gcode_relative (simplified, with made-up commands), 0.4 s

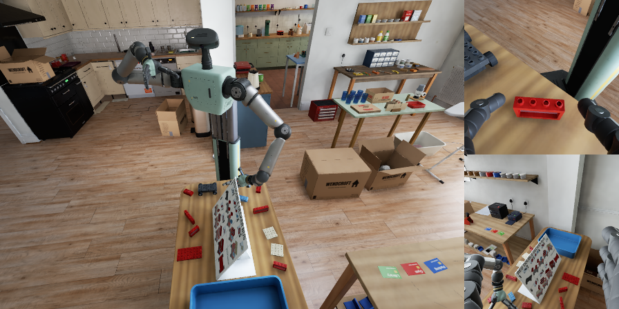R 431 1 1570, 41 86 -29, 90 -43 1, 126, tips 0 -75 145, 23 74 147, 0 74 147, -23 74 147. L 234 273 856, -22 -80 -55, -96 28 -2, 82, tips 0 51 145, 23 -102 129, 0 -49 146, -23 -102 129. Base. Camera 1146 782 1883, -69 -40 -61, -48 88 -3

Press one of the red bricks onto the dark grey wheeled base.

T1 G91 G1 X-0.7 Y0.6 Z0.2
T2 G91 G1 X-15.9 Y72.4 Z2.4 A-0.1 B-0.6 C14.0 S82.2
